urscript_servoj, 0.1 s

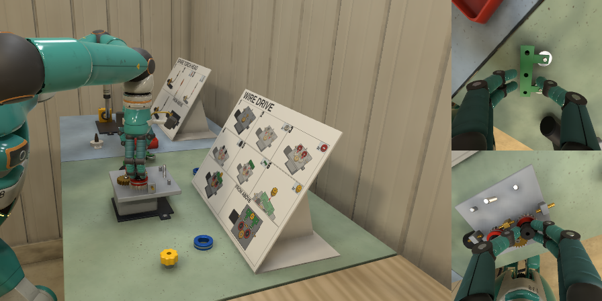R joints 132 41 -86 95 110 -84 161, 462 15 110, -1 -1 -100, 15 -99 1, 15, tips 0 -17 145, 12 15 146, -12 16 146. L joints 116 108 -89 137 -79 80 39, 346 324 55, -1 1 -100, 97 -24 -1, 30, tips 0 24 145, 12 -23 146, -12 -23 147. Torso joints 391. Base. Camera 740 -747 444, -10 94 -33, 99 12 4
servoj([2.3024, 0.7178, -1.5057, 1.6565, 1.9200, -1.4707, 2.8180]) # right
rq_move(224) # right
set_thumb([0.000, -0.017, 0.145]) # right
set_index([0.012, 0.015, 0.146]) # right
set_middle([-0.012, 0.016, 0.146]) # right
servoj([2.0165, 1.8860, -1.5466, 2.3986, -1.3708, 1.3921, 0.6798]) # left
rq_move(195) # left
set_thumb([0.000, 0.024, 0.145]) # left
set_index([0.012, -0.023, 0.146]) # left
set_middle([-0.012, -0.023, 0.147]) # left
set_torso([0.391])
set_base([0.000, 0.000, 0.0000])

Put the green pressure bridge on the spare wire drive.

servoj([2.3002, 0.7199, -1.5040, 1.6564, 1.9186, -1.4720, 2.8073]) # right
rq_move(254) # right
set_thumb([0.000, -0.008, 0.142]) # right
set_index([0.012, 0.011, 0.145]) # right
set_middle([-0.012, 0.011, 0.145]) # right
servoj([2.0139, 1.8847, -1.5476, 2.3988, -1.3736, 1.3896, 0.6808]) # left
rq_move(185) # left
set_thumb([0.000, 0.028, 0.145]) # left
set_index([0.012, -0.027, 0.146]) # left
set_middle([-0.012, -0.027, 0.147]) # left
set_base([0.000, 0.000, 0.0002])
